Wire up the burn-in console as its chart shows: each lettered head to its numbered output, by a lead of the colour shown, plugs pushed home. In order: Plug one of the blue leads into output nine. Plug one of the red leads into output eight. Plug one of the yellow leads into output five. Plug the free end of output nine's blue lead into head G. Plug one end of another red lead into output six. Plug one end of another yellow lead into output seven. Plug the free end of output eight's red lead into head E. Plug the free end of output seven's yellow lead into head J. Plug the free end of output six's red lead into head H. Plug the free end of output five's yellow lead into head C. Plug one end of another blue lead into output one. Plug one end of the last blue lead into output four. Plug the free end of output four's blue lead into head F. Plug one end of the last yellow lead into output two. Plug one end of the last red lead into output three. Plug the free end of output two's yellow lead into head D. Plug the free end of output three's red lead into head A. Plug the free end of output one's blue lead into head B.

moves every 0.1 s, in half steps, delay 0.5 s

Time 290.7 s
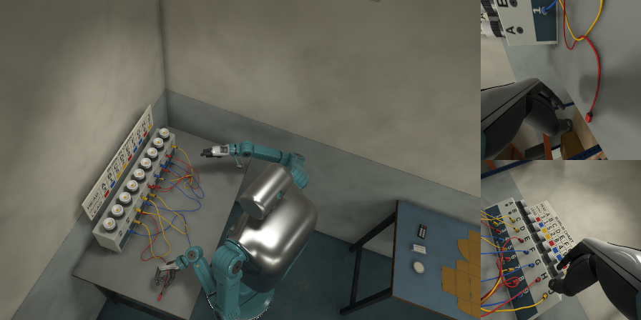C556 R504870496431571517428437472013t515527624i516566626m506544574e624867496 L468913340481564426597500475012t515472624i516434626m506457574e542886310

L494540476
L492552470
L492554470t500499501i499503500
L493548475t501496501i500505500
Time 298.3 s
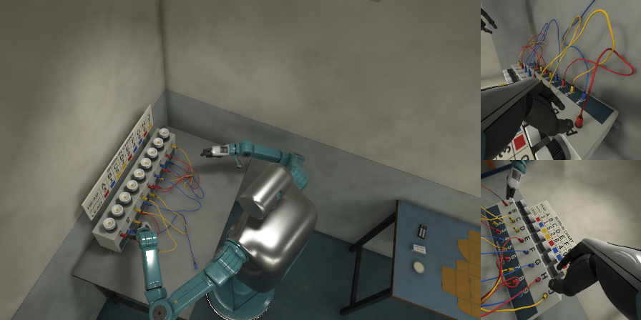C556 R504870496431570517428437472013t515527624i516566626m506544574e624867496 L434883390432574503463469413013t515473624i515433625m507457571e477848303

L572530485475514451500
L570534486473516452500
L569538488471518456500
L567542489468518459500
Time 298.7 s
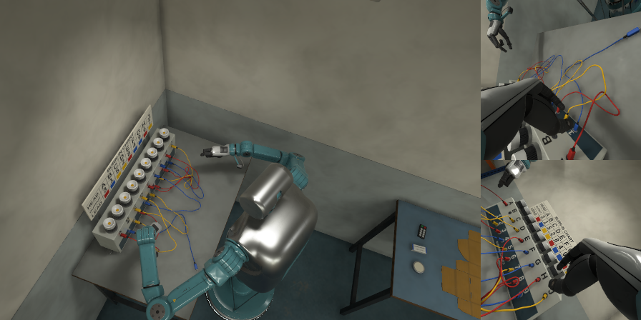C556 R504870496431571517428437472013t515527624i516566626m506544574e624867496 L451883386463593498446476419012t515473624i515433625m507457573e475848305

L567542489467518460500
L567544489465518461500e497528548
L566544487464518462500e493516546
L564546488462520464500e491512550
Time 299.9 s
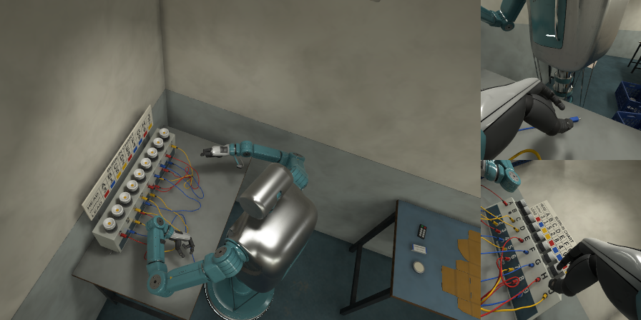C556 R504870496431571517428437472013t515527624i516566626m506544574e624867496 L496908376529568432409497458012t515473624i515433625m506457574e472862335

L502502499
hold
hold
L500520497
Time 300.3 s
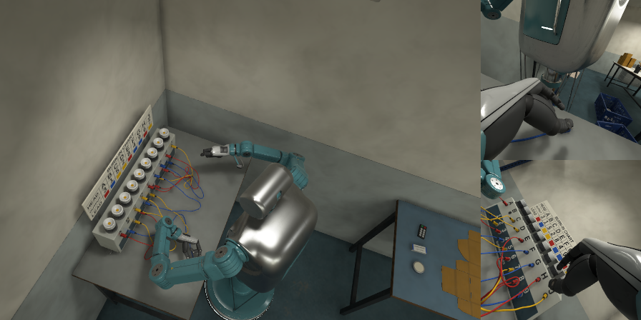C556 R504870496431571517428437472013t515527624i516566626m506544574e624867496 L502914373528556422406500466012t515473624i515433625m506457574e472863340

L501540494
L504550492
L504552489t500497500i500501500
L504544489t500495500i500504500
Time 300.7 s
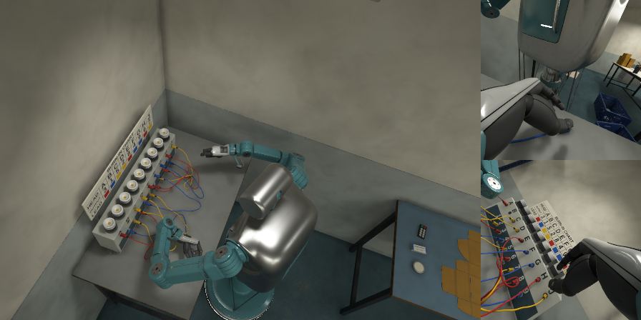C556 R504870496431571517428437472013t515527624i516566626m506544574e624867496 L503915373528556422406500466012t515473624i515433625m506457574e472863340

L503532490
L501516494t500495500i500504500
Lt500496500i500504500
Lt500496500i500504500
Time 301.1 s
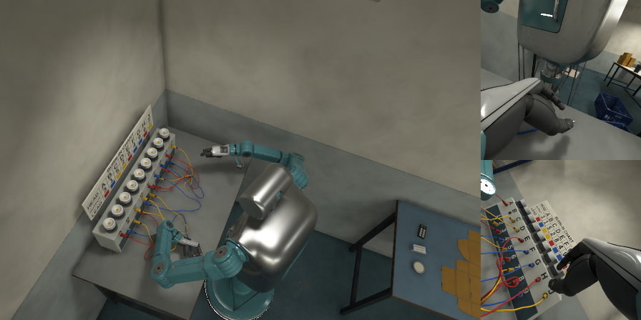C556 R504870496431571517428437472013t515527624i516566626m506544574e624867496 L503925371529556422406500466011t515471624i515434625m506457574e474866342

Lt499496500i500504500
Lt500499500i500501500
Lt501490496i502510496m500500499
Lt502479492i503520492m501500497
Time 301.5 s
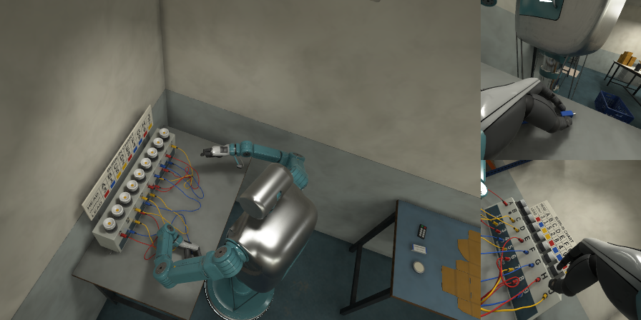C556 R504870496431571517428437472013t515527624i516566626m506544574e624867496 L504928370528556422406500466004t516466624i516438625m506457574e475868342

L500488500t503473488i505526488
L498464501500504500500m500500497
L490444507500516503500t503473488m500500497e479472509
L479440516498534507500m500500497e471458540
L467444523496546508500m500500497e468452567
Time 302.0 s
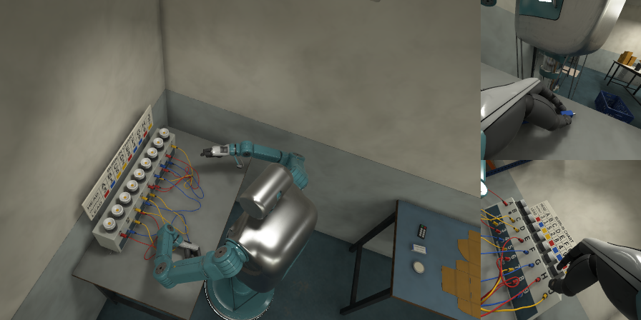C556 R504870496431571517428437472013t515527624i516566626m506544574e624867496 L504928370528556422406500466000t516464624i516441625m506457573e475868342

L458454527497554510500e474450581
L452462529499556511500m500500497e481448583
L449466529500556510500e487444581
L446470529500554510500e492442575
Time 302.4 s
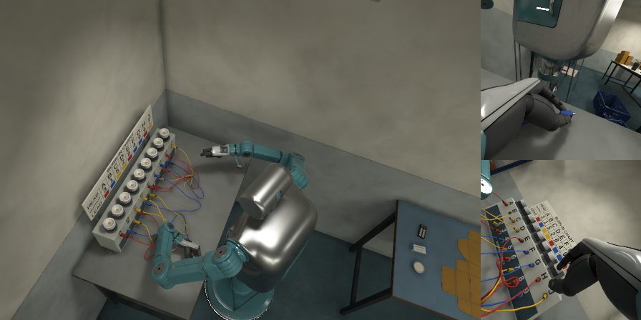C556 R504869496431570517428437471013t515527624i516566626m506544574e624867496 L502920371521556420404498473000t515463624i516441625m506456570e471862344

L446472529503556510500m500500497e495440569
L446472529504556512500e499436561
L445472527506556511500e500432553
L444472526506556508500m500499499e502430549
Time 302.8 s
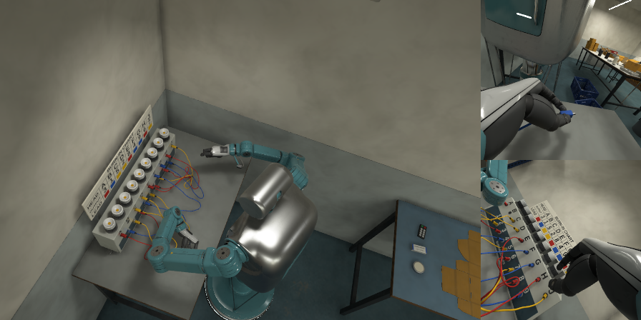C556 R504870496431571517428437472013t515527624i516566626m506544574e624867496 L490910377481556419402490517000t515463624i516441625m507456566e467851361

L444474526506556508500e501440534
L444474526507554510500e499452516
L443474524509554508500e496458501
L441474522509556505500e492456493
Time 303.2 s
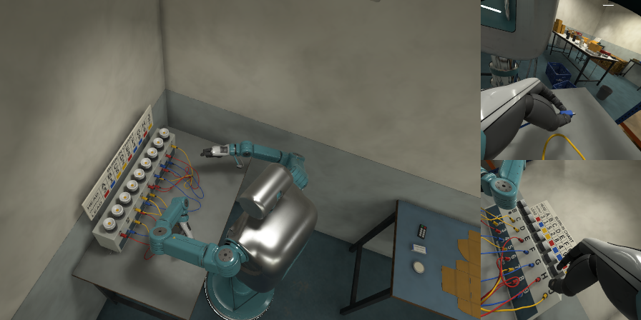C556 R504869496431570517428437472013t515527624i516566626m506544574e624867496 L479905383450555433415483549000t515463624i516441625m507456563e466838374

L440476524509556505500
L437478523511554504500
L436480522510554503500
L435486520511556501500e483468455
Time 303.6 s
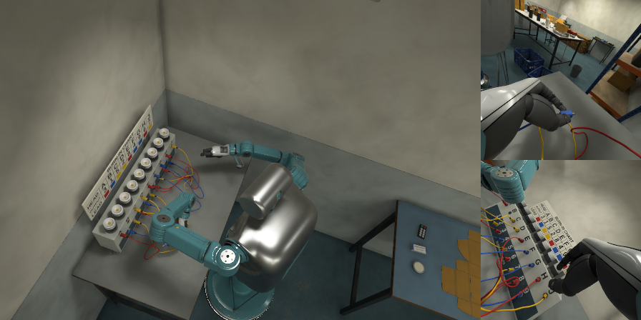C556 R504869496431570517428437472013t515527624i516566626m506544574e624867496 L464898390423553465446474580000t515463624i516441625m507455563e466827378

L431492522511556501500e480476442
L433498521510554500500e478492426
L433506518510550500500e479508417
L441512515509540498500e485522425
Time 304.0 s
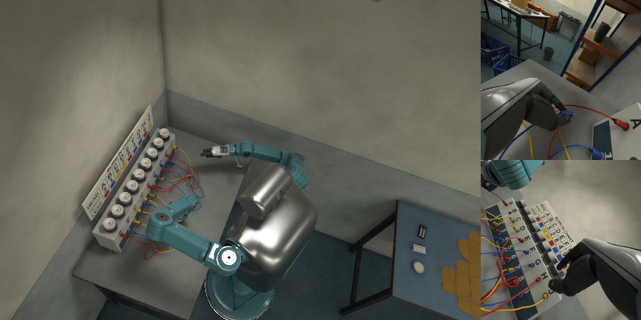C556 R504870496431571517428437472013t515527624i516566626m506544574e624867496 L452894395415552497477468592000t515463624i516441625m507455563e464818373

L451512512506522501500e491526446
L465508510503510500500e496520468
L479506506e498518484
L490502503e499510488
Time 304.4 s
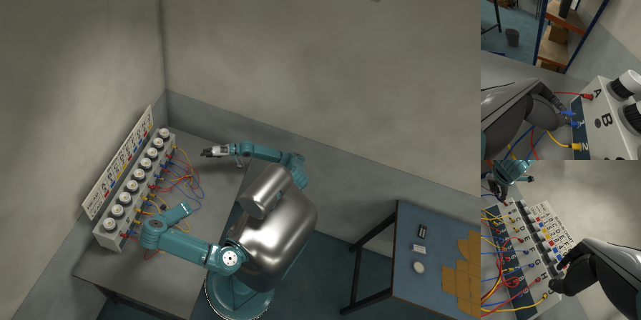C556 R504869496431570517428437472013t515527624i516566626m506544574e624867496 L438893401421551534514461591000t515463624i516441625m507455563e459816359

hold
L499500498
hold
hold
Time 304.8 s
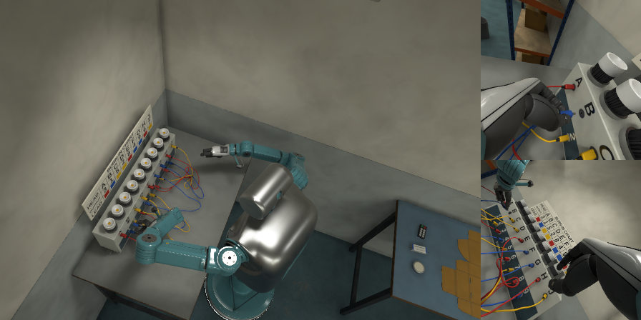C556 R504870496431571517428437472013t515527624i516566626m506544574e624867496 L429895404427550547528458586000t515463624i516441625m507455563e458820351

hold
hold
hold
hold
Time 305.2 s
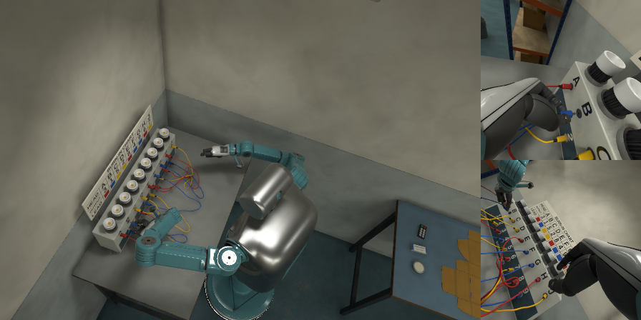C556 R504870496431571517428437472013t515527624i516566626m506544574e624867496 L429895405427550547527458586000t515463624i516441625m507455563e458821351

L498500501499498498500t505470485i506529486
L498498504499496496500t505468484i506530485e500508497
L494498505e500514493
L490500503i506531484e500514493
L488500504
L488498504
L488498507
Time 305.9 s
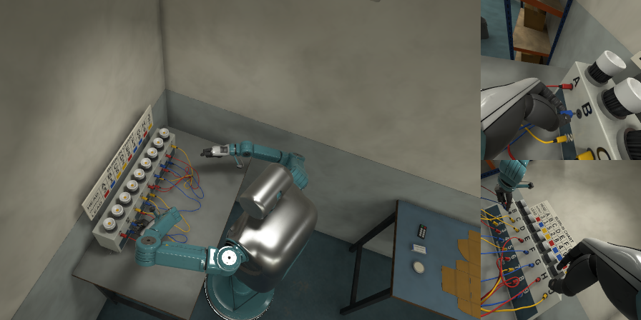C556 R504869496431571517428437472013t515527624i516566626m506544574e624867496 L428895405427551546525458587000t515462624i516441625m507455563e458821351

L486496508
L484494512
L481494515
L478496514
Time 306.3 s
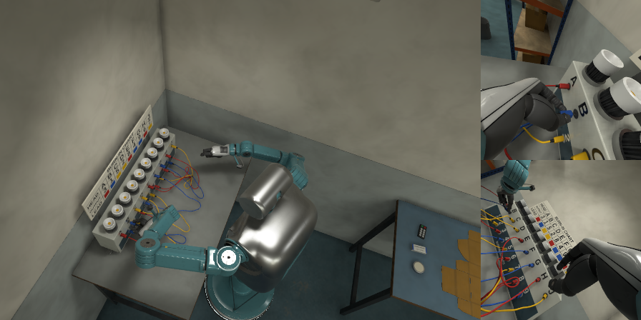C556 R504870496431571517428437472013t515527624i516566626m506544574e624867496 L426895406428551546525458587000t515462624i516441625m507455563e458823350

L478498514
L483502513t507470485
L486500511
L486500511
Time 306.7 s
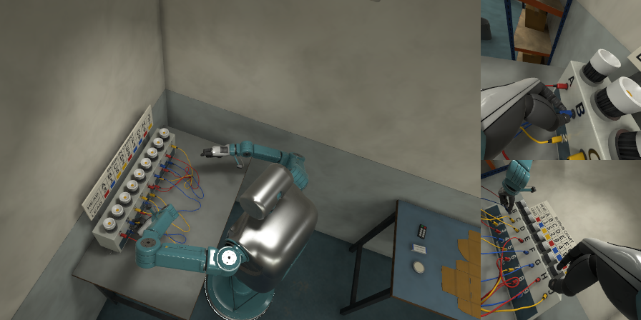C556 R505869496431570517428437471013t515527624i516566626m506544574e624867496 L425894406428552545524458587000t514461623i516440625m507455563e458822350

hold
Lt506470485
hold
hold
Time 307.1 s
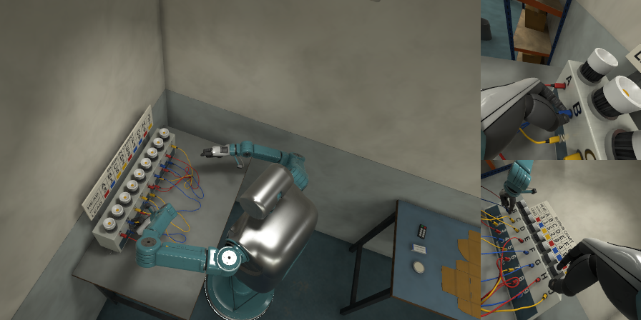C556 R505869496431570517428437471013t515527624i516566626m506544574e624867496 L424894407428552545524458587000t513461623i516440625m507455563e458823351

L492500506501500502500t503484494i503517494
L498500501500500500500t501500500i500501500
L498500501t500501500i500499500
Lt500502500i499499500
Lt500502500i500499500
L500502500t500502500i500499500
Lt501508500i500495499m500501504
L503498498i500494499
L515484491t502506501i500497500m500501508
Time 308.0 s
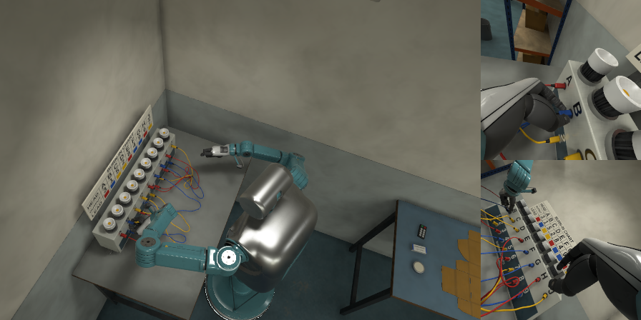C556 R504870496431571517428437472013t515527624i516566626m506544574e624867496 L424894407428552545524458588001t513463623i516438626m507455563e458823351

L528468481t501503501i499500500
L544446469497500492500t501502501m499500506
L552430460494498482500m500500502
L554418456490500475500i500501500m500500502
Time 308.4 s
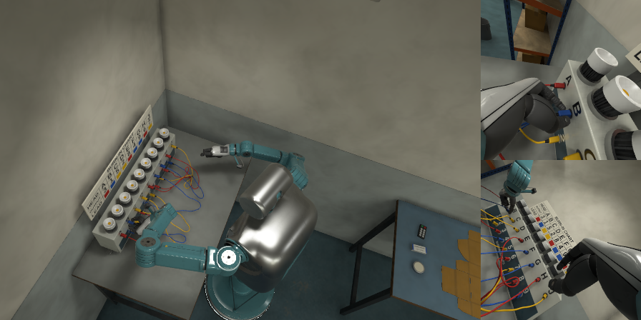C556 R504870496431571517428437472013t515527624i516566626m506544574e624867496 L424894407428552545524458587009t513469623i516433625m507456566e458823351

L550418457488500469500m500500502
L544424461490500467500
L534434466491500472500
L523448475494500479500
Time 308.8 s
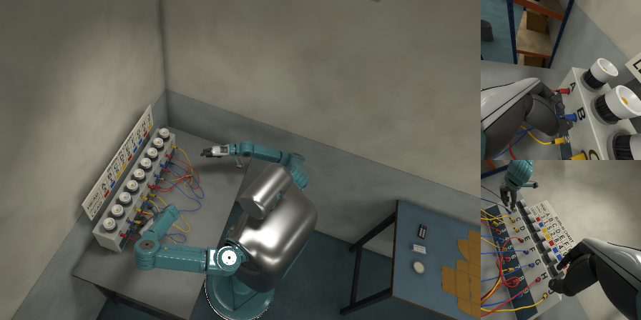C556 R504870496431570517428437472013t515527624i516566626m506544574e624867496 L432884401431557544522458588013t515473625i515433625m506457572e458816343

L517464482496498485500
L508480491
hold
hold
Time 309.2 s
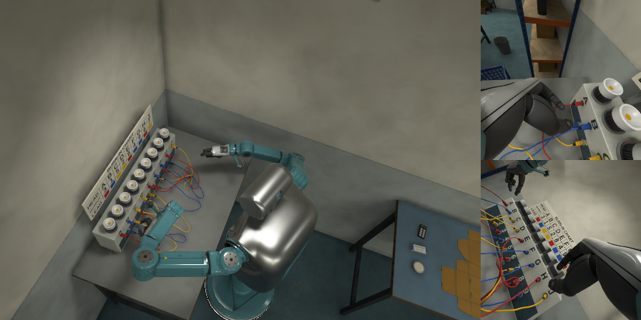C556 R504870496431570517428437472013t515527624i516566626m506544574e624867496 L441871393443572540514460591013t515473625i515433625m506457574e460807332

hold
hold
hold
hold
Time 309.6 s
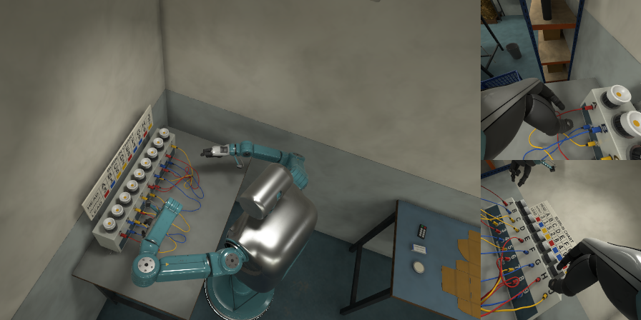C556 R504870496431571517428437472013t515527624i516566626m506544574e624867496 L444864390449577538510461592013t515473625i515433625m506457574e461805328

hold
hold
hold
hold
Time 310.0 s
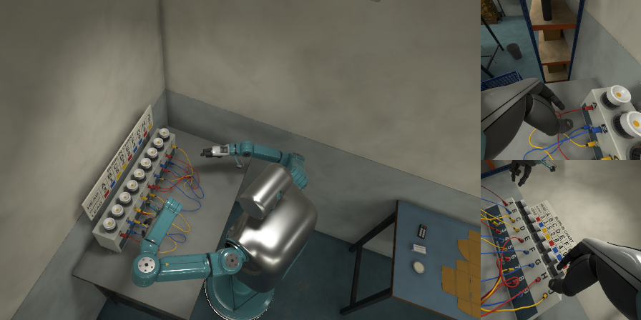C556 R504870496431571517428437472013t515527624i516566626m506544574e624867496 L444864390449577538510461592013t515473625i515433625m506457574e461805329

hold
hold
hold
hold
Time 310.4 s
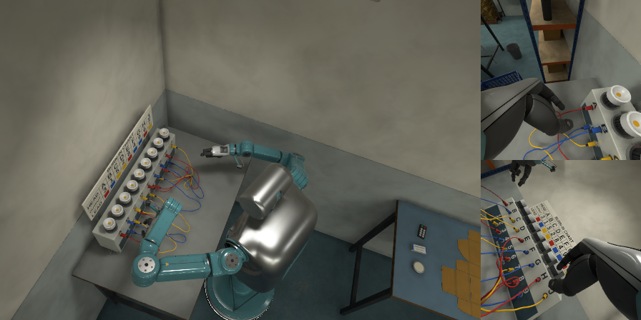C556 R504870496431571517428437472013t515527624i516566626m506544574e624867496 L444864390449577538510461592013t515473625i515433625m506457574e461805329

done
